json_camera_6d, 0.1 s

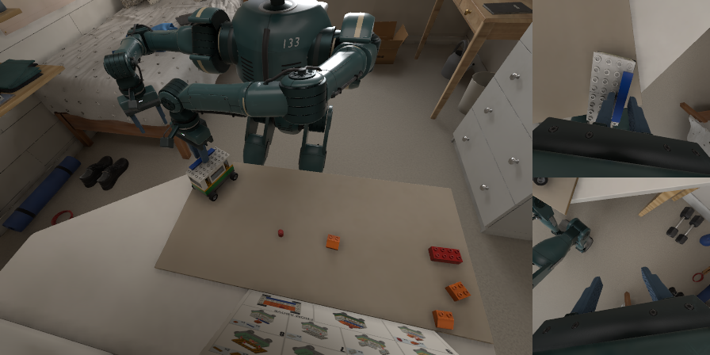R -390 -183 837, 7 61 79, -84 46 -28, 69. L -196 -64 732, 7 61 79, -80 -44 41, 24. Base. Camera 653, -7 -61 -79
{"right": {"position": [-0.390, -0.183, 0.837], "rotation": [0.531, 0.646, -0.549, -0.844, 0.460, -0.275], "gripper": 0.069}, "left": {"position": [-0.196, -0.064, 0.732], "rotation": [-0.601, 0.657, -0.454, -0.796, -0.444, 0.411], "gripper": 0.024}, "base": [0.000, 0.000, 0.000]}

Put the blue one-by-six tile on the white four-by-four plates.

{"right": {"position": [-0.390, -0.183, 0.837], "rotation": [0.531, 0.646, -0.549, -0.844, 0.460, -0.275], "gripper": 0.069}, "left": {"position": [-0.198, -0.069, 0.726], "rotation": [-0.602, 0.657, -0.455, -0.796, -0.445, 0.411], "gripper": 0.024}, "base": [0.000, 0.000, 0.000]}
